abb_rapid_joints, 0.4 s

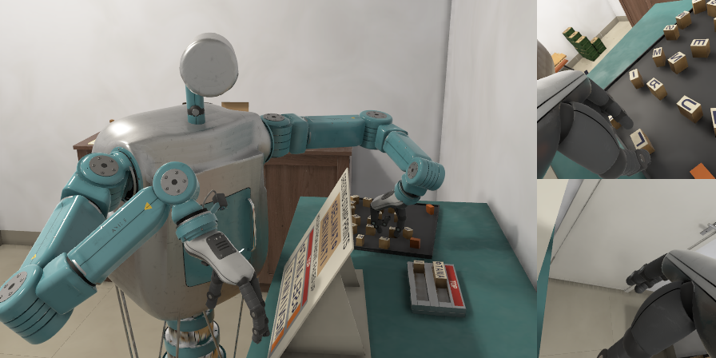R joints 66 51 -35 132 55 -107 55, 468 -239 176, 0 0 -100, 100 0 0, 96, tips 15 -12 123, 21 106 124, 4 106 125. L joints 90 72 -90 108 105 -114 -126, 324 414 58, -4 20 -98, 98 19 0, 17, tips 15 -24 124, 15 -70 125, 7 -43 74. Torso joints 260. Base. Camera 1032 -710 650, -68 66 -32, 71 71 -3
T_ROB_R: MoveAbsJ [66.0,50.6,-35.0,131.6,55.4,-106.7,55.1], vmax, fine, tool0;
T_ROB_R: g_MoveTo 96.0;
T_ROB_R: Set_thumb [15.0,-12.0,123.1];
T_ROB_R: Set_index [21.2,105.6,124.3];
T_ROB_R: Set_middle [4.0,106.3,125.3];
T_ROB_L: MoveAbsJ [90.1,72.3,-90.4,107.9,105.4,-114.5,-125.8], vmax, fine, tool0;
T_ROB_L: g_MoveTo 17.1;
T_ROB_L: Set_thumb [15.2,-24.4,123.9];
T_ROB_L: Set_index [15.3,-69.8,125.3];
T_ROB_L: Set_middle [6.6,-43.0,73.6];
Set_torso [259.8];
Set_base [0.0,0.0,0.0];

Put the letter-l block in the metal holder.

T_ROB_L: MoveAbsJ [87.8,72.9,-91.3,109.1,104.0,-111.9,-125.3], vmax, fine, tool0;
T_ROB_L: Set_thumb [15.4,-24.1,124.0];
T_ROB_L: Set_index [15.2,-69.6,125.3];
T_ROB_L: Set_middle [6.6,-43.1,73.8];
